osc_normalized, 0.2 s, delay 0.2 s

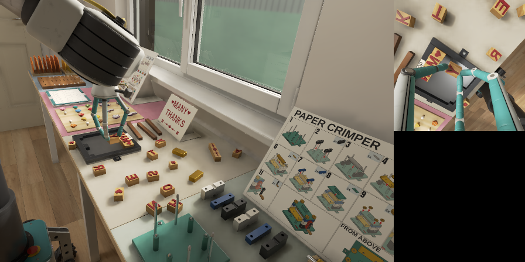R 377 -92 74, -1 0 -100, -100 -9 1, 22, tips 0 -37 200, 6 5 199, -6 5 200. Base. Camera 140 -860 495, 56 70 -44, 80 -59 9

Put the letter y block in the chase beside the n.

[0.108, 0.223, -0.009, -0.001, 0.000, -0.044, 0.91, 0.000, 0.000, 0.000, 0.000, 0.000, 0.000, 0.000, 0.000, 0.000, 0.000, 0.000, 0.000]
